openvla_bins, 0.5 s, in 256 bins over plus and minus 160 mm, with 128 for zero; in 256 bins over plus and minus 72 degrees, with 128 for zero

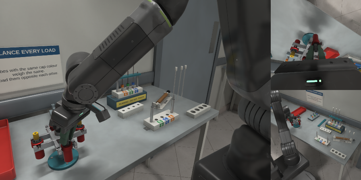R -202 141 493, -35 83 43, -32 33 -89, 14. Camera 443, 3 -93 -36

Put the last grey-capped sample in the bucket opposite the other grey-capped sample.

128 128 128 128 128 128 62
